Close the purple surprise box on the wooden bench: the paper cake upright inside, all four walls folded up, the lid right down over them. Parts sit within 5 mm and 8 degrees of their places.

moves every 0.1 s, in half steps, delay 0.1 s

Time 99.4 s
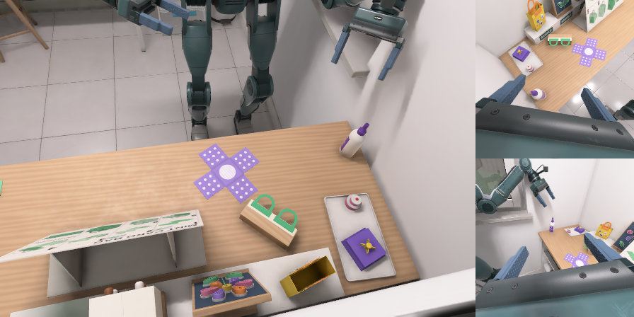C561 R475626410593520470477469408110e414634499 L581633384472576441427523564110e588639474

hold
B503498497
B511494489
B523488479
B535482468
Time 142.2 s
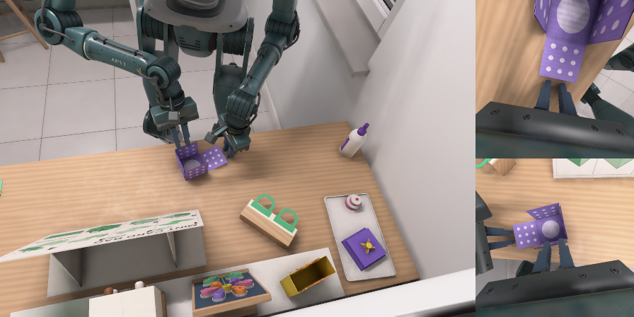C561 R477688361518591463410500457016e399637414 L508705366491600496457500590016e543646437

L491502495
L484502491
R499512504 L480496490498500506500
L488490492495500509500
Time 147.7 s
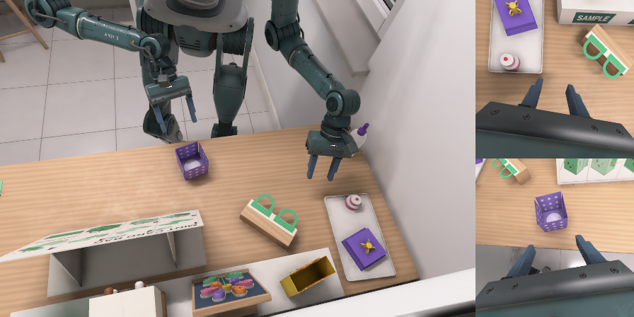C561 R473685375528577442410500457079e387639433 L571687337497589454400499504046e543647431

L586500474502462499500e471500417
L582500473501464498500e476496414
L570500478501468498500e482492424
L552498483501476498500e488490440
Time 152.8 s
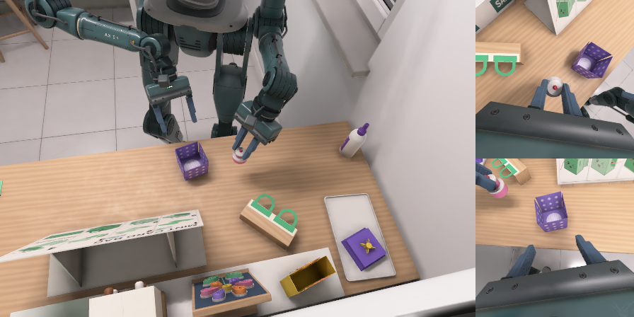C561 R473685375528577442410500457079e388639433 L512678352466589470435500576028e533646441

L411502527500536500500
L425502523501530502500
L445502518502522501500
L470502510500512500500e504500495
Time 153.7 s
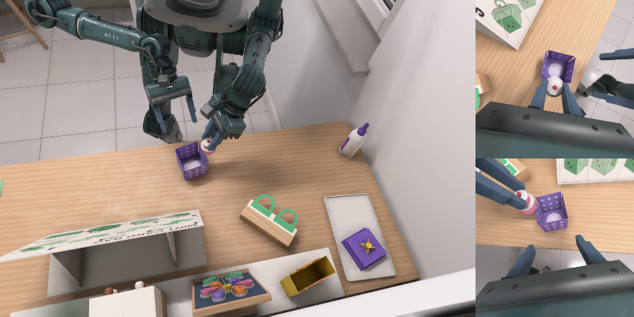C561 R473685375528577442410500457079e388639433 L492679358459589481458500591028e531646440

L453506483e507506467
L444518478e509506461
L449532482e508506465
L468552489e507502481
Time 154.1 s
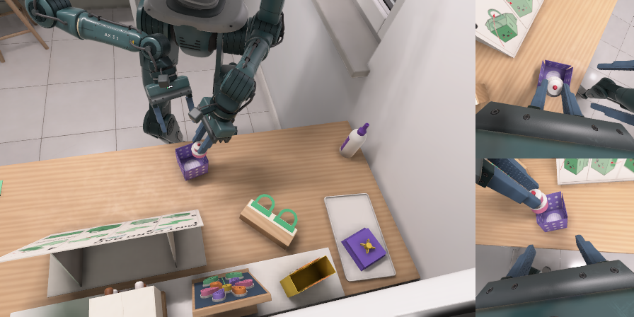C561 R473685375528577442410500457079e388639433 L485680355459589481459500591028e532647435

L489570495
L500568500
L502554501
L502528501
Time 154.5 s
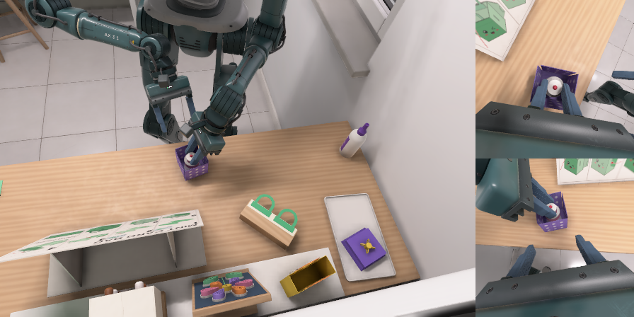C561 R473685375528577442410500457079e388639433 L481693353459589481459500591028e533647433

L502510501
hold
hold
hold
L499506502
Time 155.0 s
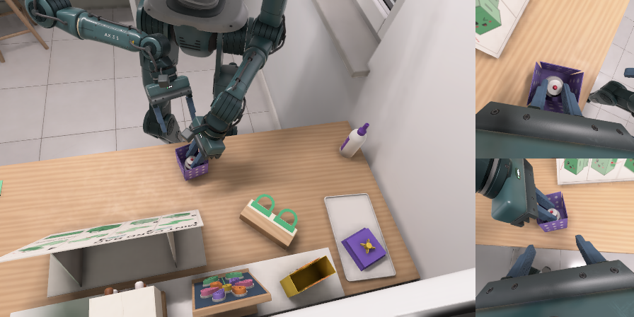C561 R473685375528577442410500457079e388639433 L481697354459589481459500591028e533647433

L499514502
L499516502
L500514500
hold
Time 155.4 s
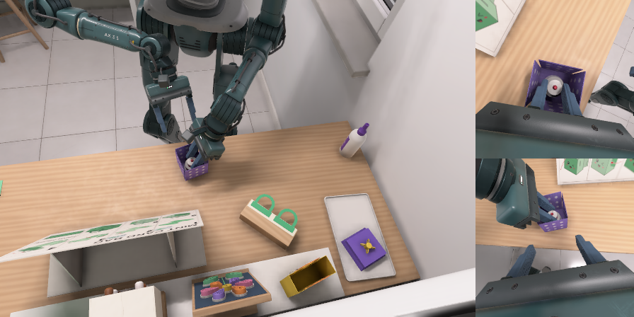C561 R473684375528577442410500457079e388639433 L481699354459589481459500591028e533647433

L500508500500500500506
hold
hold
L500500500
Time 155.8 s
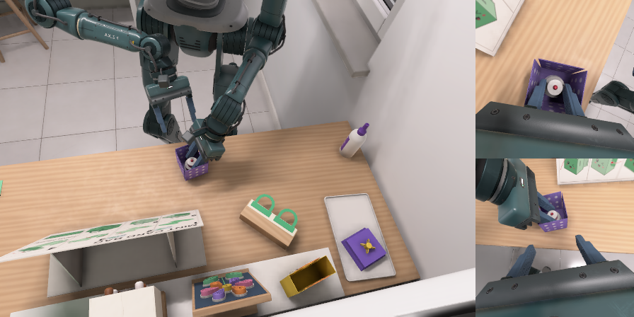C561 R473685375528577442410500457079e388639433 L481700354459589481459500591034e533647434

L500496500
L500470500
L502440499500498500500
L515426492500492500500e505500497
L534432482500486500540
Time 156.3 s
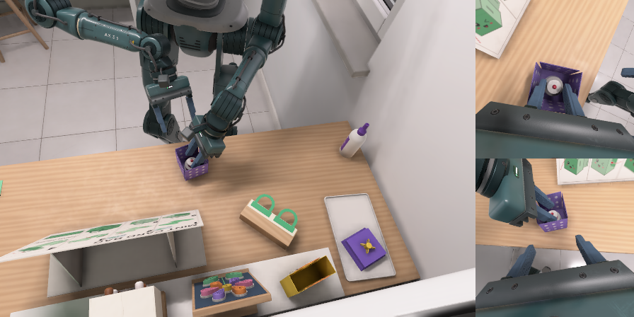C561 R473685375528577442410500457079e388639433 L481694354459589481458500591034e533647434

L561458467500476500540
L582484459502468501540
L592498453500464500540
L594500454500462500540
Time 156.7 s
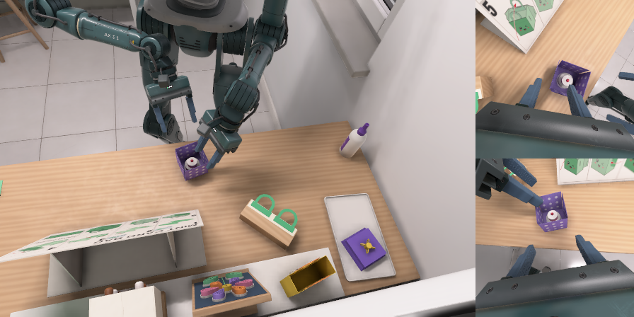C561 R473685375528577442410500457079e388639433 L492684348462589475444500583055e535647433

L594500454500462500500e514500487
L594498454500462500500e515500483
L594498452499462498500e512502480
L594500454501462498500e508502477
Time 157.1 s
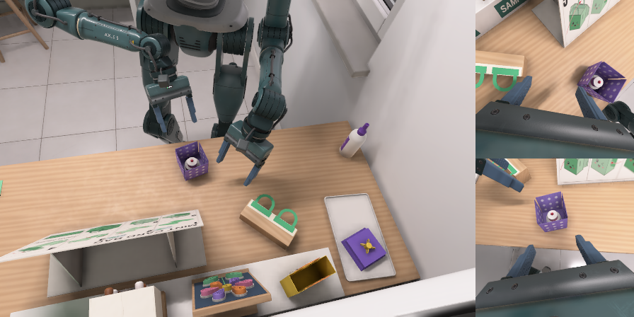C561 R473684375528577442410500457079e388639433 L512684338470589466424499565091e537647431

L593500455500462500500e509500474
L596498454498464499500
L595498456499464498500e491502464
L593498455501462498500e479502457
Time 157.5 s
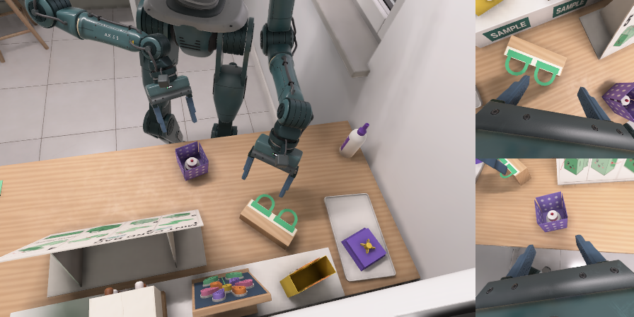C561 R473684375528577442410500457079e388639433 L532684328480589459409500542095e539647425

L593500457500462500500e473498449
L595498456500462500500e472494442
L595500458500462500500e471492434
L593500457501462498500e483488433
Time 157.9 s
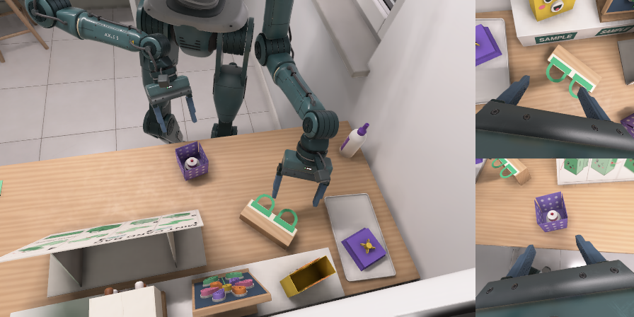C561 R473684375528577442410500457079e388639433 L552684319492589455401499516095e534647415

L593502457501462498500e489484428
L595504456499462498500e490478423
L595508458500462500500e495472420
L595510458500464500500e504466418
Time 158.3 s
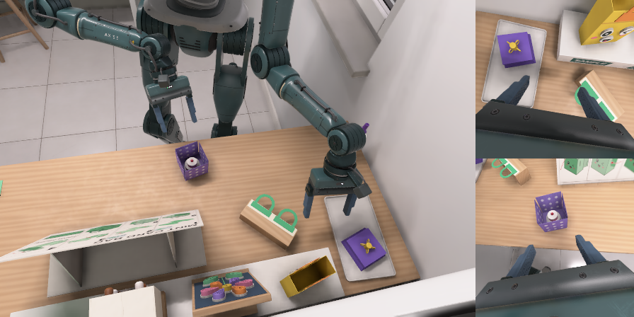C561 R473685375528577442410500457079e388639433 L571684310505589455401500489095e532643400

L595510458501462498500e512460418
L592512461501464498500e516452419
L578512466501470498500e519452431
L557510474499476498500e521462446
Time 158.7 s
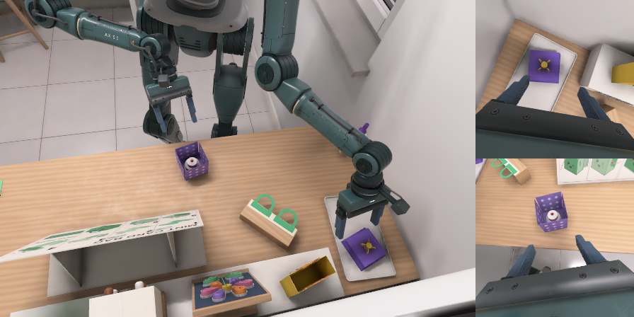C561 R473684375528577442410500457079e388639433 L591687301516589458407499463095e534635382

L533506486499486498500e514478473
L512500495
hold
hold
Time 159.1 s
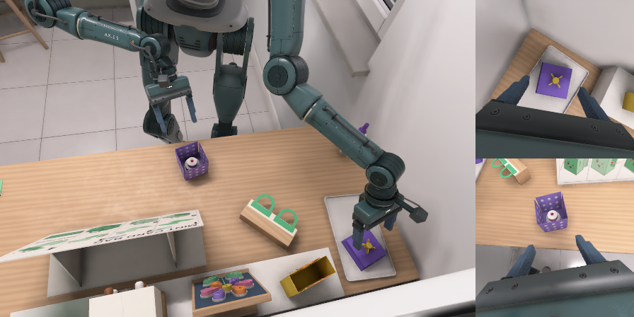C561 R473685375528577442410500457079e388639433 L599688298521589460412500453095e537630375

hold
L505518491
L509534482
L512544480
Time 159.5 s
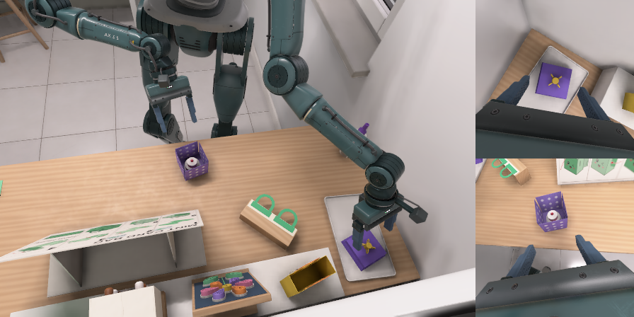C561 R473685375528577442410500457079e388639433 L599689297521589460412500453095e538629375

L509542484
L505538491
L501532498
L500520500
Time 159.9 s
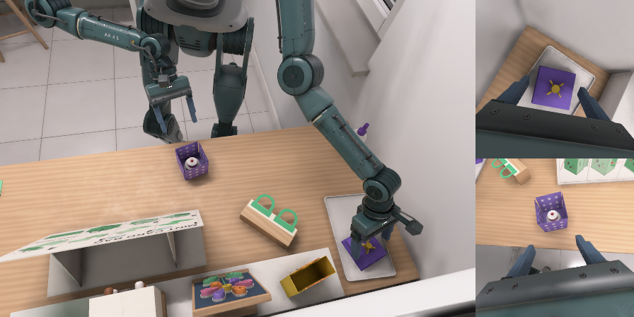C561 R473685375528577442410500457079e388639433 L601697294521589460412500453095e545626373

hold
L500500500
L498500501500500500497
hold
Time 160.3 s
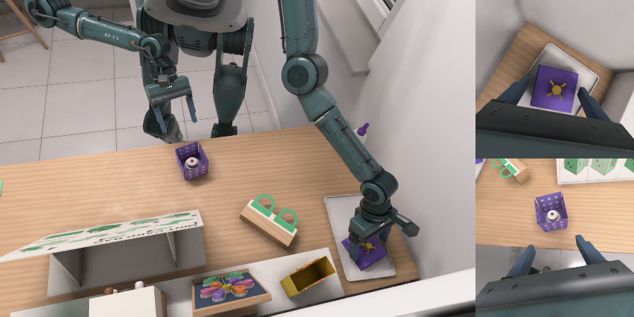C561 R473685375528577442410500457079e388639433 L601701294521589460412500453095e547626373

L500500500502500501497
hold
L501500498500500500497
L500500500
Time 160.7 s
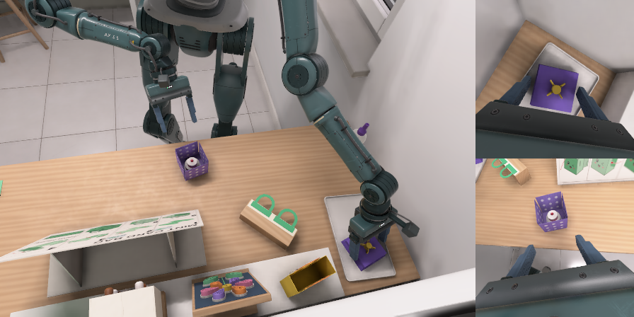C561 R473685375528577442410500457079e388639433 L601701294521589460412500453090e547626373

L500500500500500500497
hold
L500500500500500500497
hold
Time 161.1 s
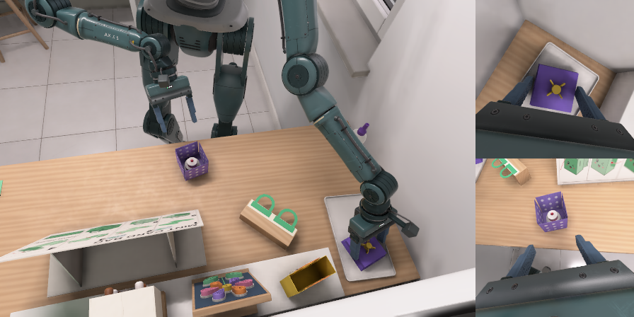C561 R473685375528577442410500457079e388639433 L600701294521589460412500453084e547626373

L500500500500500500497
hold
L500500500500500500497
hold
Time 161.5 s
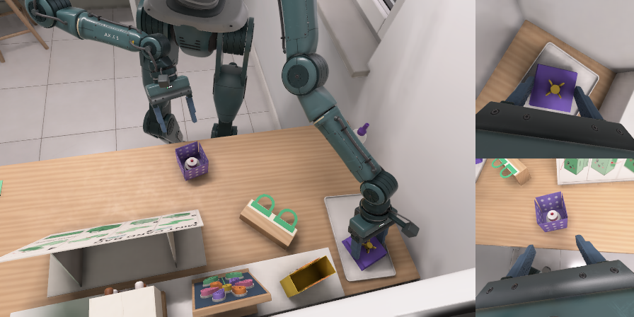C561 R473685375528577442410500457079e388639433 L600701294521589460412500453078e547626373

hold
L500500500500500500497
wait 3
Le509508511
Le516512517
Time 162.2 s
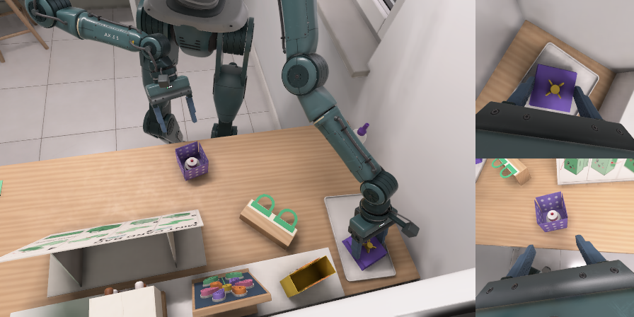C561 R473685375528577442410500457079e388639433 L600701294521589460412500453075e547626373

L502500501e518510517
Le517506513
L498480499
L500448500500502500500
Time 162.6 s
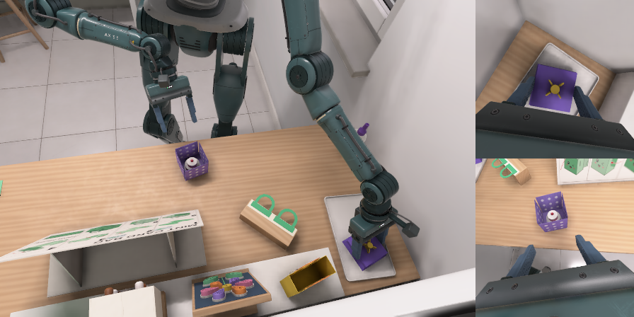C561 R473685375528577442410500457079e388639433 L601700294521589460412500453075e550628376

L492422506499508502500
L483416516499516502500
L472436527501526502500
L464466533503534505500
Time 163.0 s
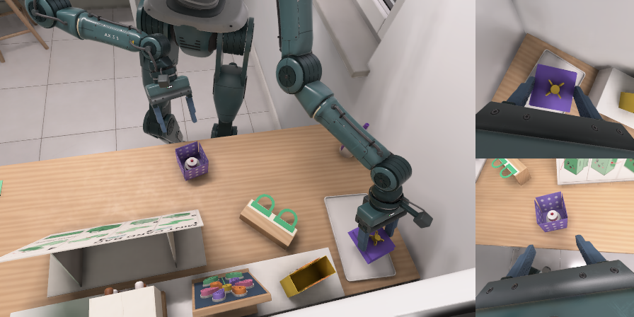C561 R473685375528577442410500457079e388639433 L598685296517589458408499460075e545632379

L459488536503540505500
L458496538501540504500
L456496538501540504500
L458496538502538507500
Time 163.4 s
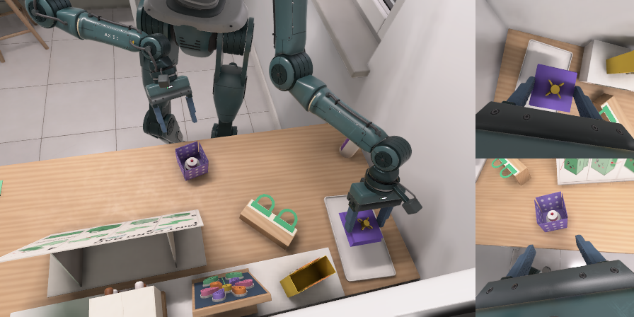C561 R473685375528577442410500457079e388639433 L589682304503590457401497487075e542637386

L458496538502538507500
L458496538503540505500
L456496540503540505500
L456494540503538505500
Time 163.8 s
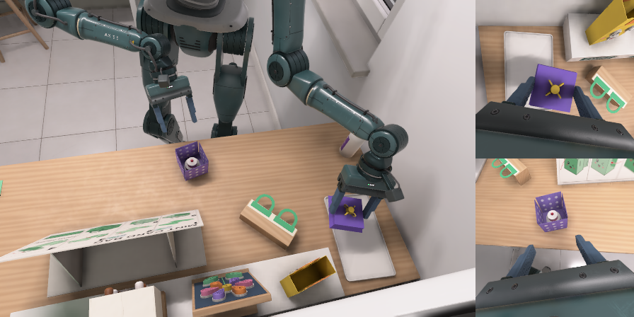C561 R473685375528577442410500457079e388639433 L581681312488591459401493515075e542640392

L451496542502538507500
L446496545501540504500
L433496548501540504500
L420498550503538505500
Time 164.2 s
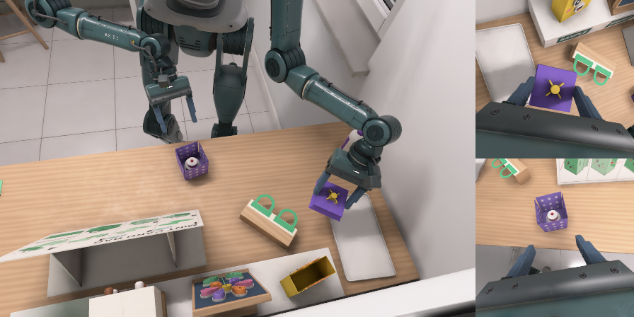C561 R473685375528577442410500457079e388639433 L570680321474590466410490542075e541643399

L407498551502536507500
L400500553503536505500
L396500554503532505500e461512549
L394500552503528505500e474510557
